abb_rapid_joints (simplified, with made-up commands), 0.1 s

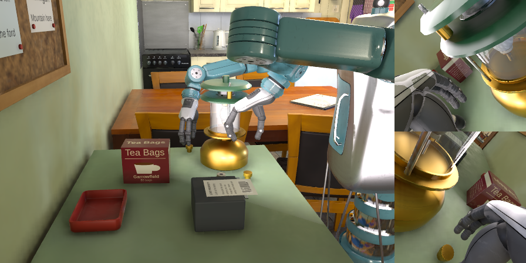R joints 84 18 -88 51 114 -60 -64, 598 -77 50, -1 0 -100, 9 100 0, 52, tips 15 13 124, 24 80 125, 7 80 125. L joints 108 21 -108 135 57 -98 132, 391 82 134, 0 0 -100, -96 -28 0, 51, tips 15 -13 124, 24 -80 125, 7 -80 125. Torso joints 275. Base. Camera 312 959 441, 23 -92 -32, -97 -24 0
T_ROB_R: MoveAbsJ [84.4,18.3,-87.9,50.9,114.2,-59.5,-63.9], v10, fine, tool0;
T_ROB_R: g_MoveTo 52.3;
T_ROB_R: Set_thumb [15.2,12.9,124.0];
T_ROB_R: Set_index [24.2,80.1,125.3];
T_ROB_R: Set_middle [6.6,80.2,125.0];
T_ROB_L: MoveAbsJ [107.8,21.1,-108.3,134.8,57.4,-97.9,131.6], v10, fine, tool0;
T_ROB_L: g_MoveTo 51.2;
T_ROB_L: Set_thumb [15.0,-13.5,124.2];
T_ROB_L: Set_index [24.4,-79.5,124.9];
T_ROB_L: Set_middle [6.9,-79.9,125.1];
Set_torso [274.9];
Set_base [0.0,0.0,0.0];

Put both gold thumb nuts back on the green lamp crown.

T_ROB_R: Set_thumb [15.3,12.9,124.1];
T_ROB_R: Set_index [24.1,80.3,125.3];
T_ROB_R: Set_middle [6.6,80.3,124.9];
T_ROB_L: MoveAbsJ [101.2,18.5,-115.6,132.8,49.0,-97.8,138.2], v400, fine, tool0;
T_ROB_L: g_MoveTo 51.4;
T_ROB_L: Set_thumb [15.1,-13.6,124.3];
T_ROB_L: Set_index [24.4,-79.3,124.9];
